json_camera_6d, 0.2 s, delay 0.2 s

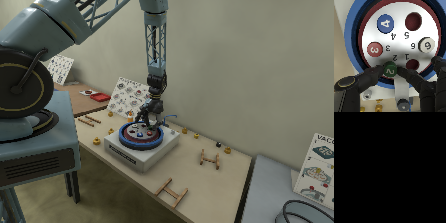R -93 83 963, -15 89 43, -74 -39 55, 26, tips 0 -25 175, 30 97 176, 0 24 178, -30 108 170. Base. Camera 630, 13 -90 -41
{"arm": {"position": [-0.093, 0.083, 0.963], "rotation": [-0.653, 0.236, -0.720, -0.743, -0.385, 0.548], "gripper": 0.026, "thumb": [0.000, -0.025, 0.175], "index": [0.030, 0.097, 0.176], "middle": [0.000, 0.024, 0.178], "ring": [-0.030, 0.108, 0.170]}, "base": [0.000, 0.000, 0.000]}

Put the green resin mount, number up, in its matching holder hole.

{"arm": {"position": [-0.092, 0.081, 0.961], "rotation": [-0.653, 0.236, -0.720, -0.743, -0.385, 0.548], "gripper": 0.029, "thumb": [0.000, -0.028, 0.175], "index": [0.030, 0.097, 0.176], "middle": [0.000, 0.025, 0.177], "ring": [-0.030, 0.107, 0.171]}, "base": [0.000, 0.000, 0.000]}
